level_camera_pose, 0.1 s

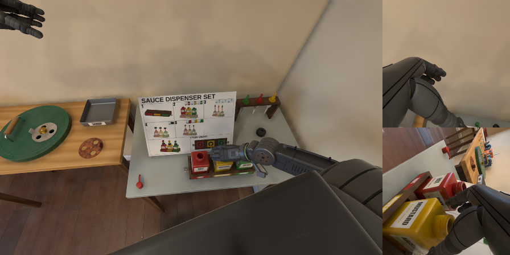R 138 637 283, -3 91 42, -100 1 -8, 81, tips 13 -11 103, 18 86 105, 4 89 106, -11 89 102, -23 88 86. L -308 156 358, 73 58 35, 44 -2 -90, 81, tips 13 10 103, 18 -89 104, 3 -89 105, -11 -90 102, -24 -88 86. Base. Head -20 56. Camera 767, 0 83 56, 100 0 0
R534659321497591542400501492081t500500500i500500500m500500500r500500500l500500500 L423539339573558535544498410081t500500500i500500500m500500500r500500500l500500500 B500500500 E500500

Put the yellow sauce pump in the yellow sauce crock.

R534652321497591542400501492081i500503499l500501500
